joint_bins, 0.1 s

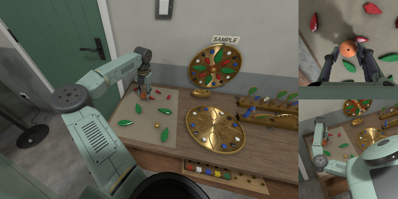R joints -75 101 88 88 80 92 -14, 710 285 832, 0 1 -100, 0 -100 -1, 50. Torso joints 572. Base. Camera 231 34 1305, 65 29 -70, 41 -91 0

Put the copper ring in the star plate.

130 129 127 138 126 127 116 85 128 128 128 128
